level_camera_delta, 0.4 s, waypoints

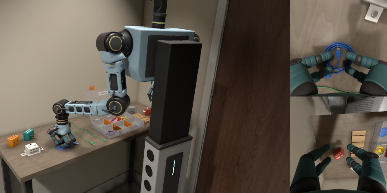R 119 569 1602, 0 100 0, -74 0 -67, 40, tips 19 -28 131, 19 28 131, -19 28 131, -19 -28 131. L -375 704 1144, 0 100 0, -85 0 53, 25, tips 19 21 109, 19 -21 109, -19 -21 109, -19 22 109. Base. Camera 1465, 3 33 95, 100 -8 0

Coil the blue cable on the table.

R500500500500500500501t500500500i500500500m500500500r500500500 L499471499500541501511t500505501i500495501m500494501r500505501 B500500500
